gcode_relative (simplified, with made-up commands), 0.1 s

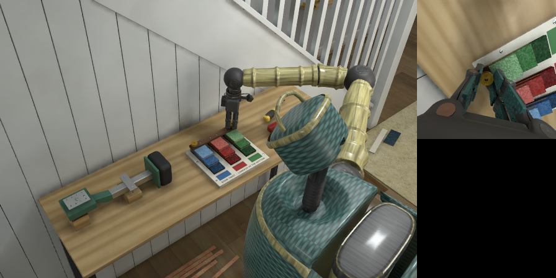R 669 -419 81, 0 1 -100, -58 82 1, 24. Camera -238 686 1289, 51 -53 -68, -72 -69 1

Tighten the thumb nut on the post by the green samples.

G91 G1 X0.0 Y0.0 Z0.0 A0.0 B0.0 C-11.4 S0.0
